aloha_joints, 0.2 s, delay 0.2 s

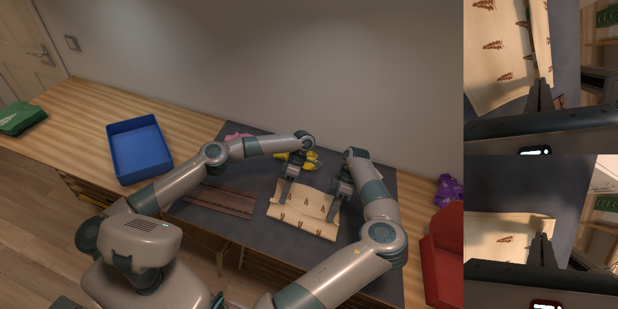R joints 114 33 -124 68 -54 109 -71, 609 -350 954, -49 -7 -87, -86 -12 50, 2. L joints 100 -15 -94 37 128 -108 -25, 585 -161 954, -49 -7 -87, -86 -13 50, 3. Torso joints 572. Base. Camera -1 -242 1820, 59 33 -74, 52 -85 3
[1.745, -0.254, -1.648, 0.640, 2.229, -1.880, -0.443, 0.02, 1.995, 0.579, -2.162, 1.182, -0.948, 1.898, -1.242, 0.02, 0.572, 0.000, 0.000, 0.000]

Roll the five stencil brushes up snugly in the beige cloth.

[1.721, -0.267, -1.650, 0.596, 2.219, -1.888, -0.475, 0.05, 1.966, 0.565, -2.162, 1.147, -0.951, 1.899, -1.260, 0.03, 0.572, 0.000, 0.000, 0.000]
